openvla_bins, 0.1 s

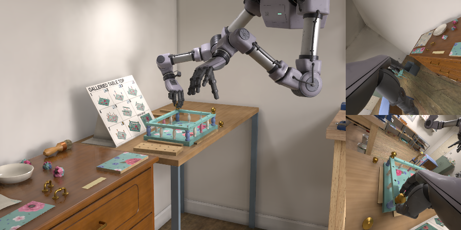R 23 -54 2379, -1 97 22, 49 20 -85, 28, tips 15 25 124, 22 68 125, 5 68 125, -11 40 66, -27 37 59. L 109 -74 1564, -3 99 -13, 77 11 63, 96, tips 15 12 123, 26 -105 124, 5 -106 125, -16 -106 122, -40 -102 103. Base. Camera 604, -1 -97 -23

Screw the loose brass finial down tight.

128 128 128 128 126 127 74 128 128 128 128 128 128 128 128 128 128 128 128 128 128 128 128 128 128 128 128 128 255 128 128 128 128 128 128 128 128 128 128 128 128 128 128 128 128 128 128
